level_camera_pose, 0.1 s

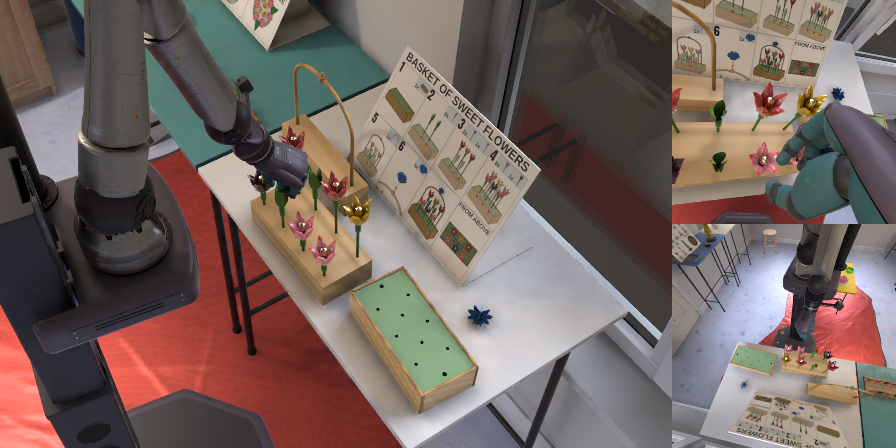R -103 1212 1066, -20 96 18, 98 19 7, 8, tips 15 30 124, 15 63 125, 6 44 74, -10 40 66, -22 39 59. Base. Camera 2284, 0 78 62, 100 0 0
R474803517480596518598519507008t500500500i500500500m500500500r500500500l500500500 B500500500

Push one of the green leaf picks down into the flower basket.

R472805522494594534596515477007i500501500m500500501
